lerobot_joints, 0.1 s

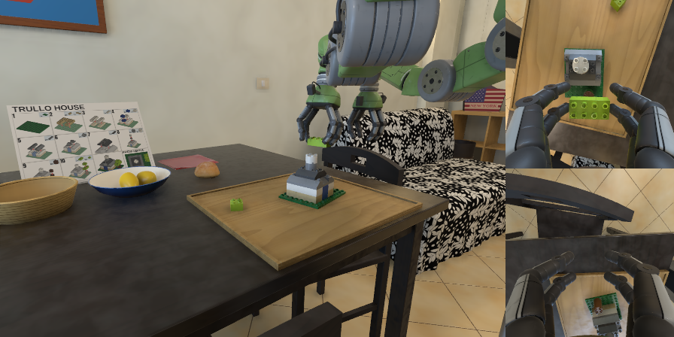R joints 20 -13 70 55 121 146 -77, 477 -339 150, 0 0 -100, -100 2 0, 45, tips 18 -30 146, 18 30 147, -18 30 146, -18 -30 147. L joints -41 13 57 37 96 164 -24, 452 -78 169, -6 24 -97, 97 24 0, 57, tips 19 37 147, 18 -37 147, -18 -38 147, -18 37 147. Torso joints 702. Base. Camera -137 541 303, 80 -54 -26, -56 -83 -1
{"right_j1.pos": 19.6, "right_j2.pos": -12.9, "right_j3.pos": 70.0, "right_j4.pos": 54.7, "right_j5.pos": 121.4, "right_j6.pos": 146.1, "right_j7.pos": -77.2, "right_grip.pos": 35, "right_thumb_x.pos": 18.4, "right_thumb_y.pos": -30.5, "right_thumb_z.pos": 146.5, "right_index_x.pos": 18.4, "right_index_y.pos": 30.2, "right_index_z.pos": 146.6, "right_middle_x.pos": -18.4, "right_middle_y.pos": 30.3, "right_middle_z.pos": 146.3, "right_ring_x.pos": -18.4, "right_ring_y.pos": -30.3, "right_ring_z.pos": 146.7, "left_j1.pos": -41.1, "left_j2.pos": 13.1, "left_j3.pos": 56.8, "left_j4.pos": 36.7, "left_j5.pos": 95.8, "left_j6.pos": 164.5, "left_j7.pos": -23.7, "left_grip.pos": 46, "left_thumb_x.pos": 18.6, "left_thumb_y.pos": 36.8, "left_thumb_z.pos": 146.5, "left_index_x.pos": 18.4, "left_index_y.pos": -36.6, "left_index_z.pos": 146.8, "left_middle_x.pos": -18.4, "left_middle_y.pos": -37.8, "left_middle_z.pos": 146.7, "left_ring_x.pos": -18.4, "left_ring_y.pos": 37.5, "left_ring_z.pos": 146.8, "t1.pos": 702.2, "forward.pos": 0.0, "left.pos": 0.0, "turn_left.pos": 0.0}

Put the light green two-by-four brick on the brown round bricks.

{"right_j1.pos": 19.6, "right_j2.pos": -12.9, "right_j3.pos": 70.0, "right_j4.pos": 54.6, "right_j5.pos": 121.4, "right_j6.pos": 146.2, "right_j7.pos": -77.2, "right_grip.pos": 35, "right_thumb_x.pos": 18.4, "right_thumb_y.pos": -30.2, "right_thumb_z.pos": 146.4, "right_index_x.pos": 18.4, "right_index_y.pos": 30.2, "right_index_z.pos": 146.5, "right_middle_x.pos": -18.4, "right_middle_y.pos": 30.4, "right_middle_z.pos": 146.2, "right_ring_x.pos": -18.4, "right_ring_y.pos": -30.4, "right_ring_z.pos": 146.6, "left_j1.pos": -41.4, "left_j2.pos": 16.2, "left_j3.pos": 45.7, "left_j4.pos": 44.0, "left_j5.pos": 100.1, "left_j6.pos": 160.4, "left_j7.pos": -18.8, "left_grip.pos": 46, "left_thumb_x.pos": 18.6, "left_thumb_y.pos": 37.1, "left_thumb_z.pos": 146.6, "left_index_x.pos": 18.4, "left_index_y.pos": -37.0, "left_index_z.pos": 146.7, "left_middle_x.pos": -18.4, "left_middle_y.pos": -28.3, "left_middle_z.pos": 145.7, "left_ring_x.pos": -18.4, "left_ring_y.pos": 28.7, "left_ring_z.pos": 145.0, "t1.pos": 702.2, "forward.pos": 0.0, "left.pos": 0.0, "turn_left.pos": 0.0}
